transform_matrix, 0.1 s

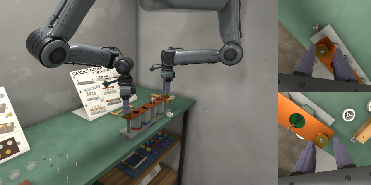R 269 -174 141, 0 -1 -100, 92 -39 0, 37. L 157 157 142, 0 -1 -100, 89 -47 0, 37. Base. Camera -549 508 521, 80 -48 -35, -51 -86 0
right matrix: 0.395 0.919 -0.002 0.269 0.919 -0.395 -0.007 -0.174 -0.007 0.001 -1.000 0.141; gripper: 0.037
left matrix: 0.465 0.885 0.000 0.157 0.885 -0.465 -0.005 0.157 -0.005 0.002 -1.000 0.142; gripper: 0.037
base: 0.000 0.000 0.000

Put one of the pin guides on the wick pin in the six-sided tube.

right matrix: 0.288 0.958 0.002 0.293 0.958 -0.288 0.001 -0.203 0.001 0.002 -1.000 0.146; gripper: 0.054
left matrix: 0.254 0.967 0.003 0.185 0.967 -0.254 0.003 0.177 0.004 0.002 -1.000 0.152
